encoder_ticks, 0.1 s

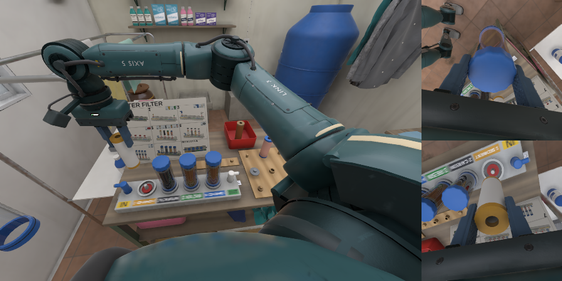R joints 105 11 -94 77 -75 93 -79, 486 -2 294, -1 0 -100, 57 82 0, 37. L joints 124 52 -98 109 -64 101 151, 392 224 377, 0 0 -100, 100 6 0, 57. Torso joints 471. Base. Head -35 42. Camera 99 -47 566, 61 -42 -67, -57 -82 0
3240,2175,983,2929,1191,3101,1152,37,3463,2642,928,3289,1323,3198,3767,57,471,0,0,2048,1655,2526

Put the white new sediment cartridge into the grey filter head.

3222,2170,974,2933,1174,3079,1156,0,3464,2643,928,3289,1323,3198,3766,47,471,0,0,2048,1655,2526
